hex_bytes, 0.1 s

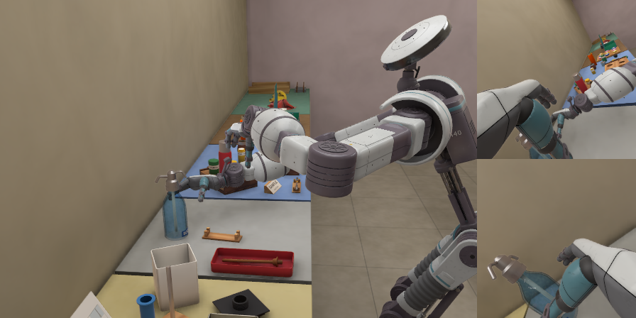R -239 712 1723, -41 23 -88, -90 1 43, 119, tips 21 -14 152, 30 129 153, 6 130 154. L -12 506 1628, -16 94 30, 44 34 -83, 110, tips 21 8 153, 30 -123 154, 6 -123 154. Base. Camera 848, -1 31 95, 100 3 0

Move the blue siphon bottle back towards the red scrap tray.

8077FF7CC80080080000B800800800800800800800800800800800800800800800128800800800800800800800800800800800800
